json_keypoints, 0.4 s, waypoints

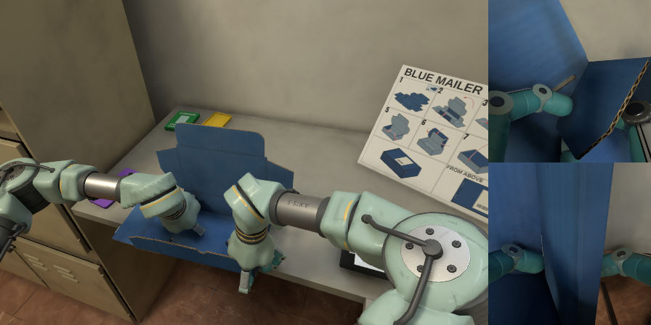R 460 -94 5, 0 3 -100, -44 -90 -3, 37, tips 0 -34 135, 25 15 133, -15 9 133. L 548 101 5, 44 10 -89, 89 7 45, 2, tips 0 6 132, 15 3 130, -5 -2 132. Base. Camera 136 -226 615, 71 29 -64, 34 -94 -5
{"right": {"points": [459.8, -97.6, 124.5, 472.7, -68.0, 5.4, 447.6, -119.5, 3.7], "thumb": [0.0, -33.5, 134.6], "index": [25.0, 14.9, 132.7], "middle": [-14.9, 8.6, 133.0]}, "left": {"points": [494.9, 89.2, 111.9, 557.8, 102.1, 9.9, 538.7, 100.5, 0.2], "thumb": [0.0, 6.0, 132.1], "index": [15.0, 2.5, 129.8], "middle": [-4.7, -1.8, 132.1]}, "base": [0.0, 0.0, 0.000]}

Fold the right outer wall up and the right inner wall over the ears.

{"right": {"points": [465.8, -124.3, 123.9, 474.3, -76.4, 11.7, 453.4, -117.9, 2.4], "thumb": [0.0, -28.9, 131.7], "index": [21.1, 11.9, 130.7], "middle": [-7.4, 5.0, 130.4]}, "left": {"points": [492.5, 89.6, 90.2, 559.1, 106.3, -9.7, 529.5, 104.5, -24.3], "thumb": [0.0, -13.3, 116.9], "index": [-10.3, 5.6, 112.1], "middle": [15.6, 8.9, 108.6]}}
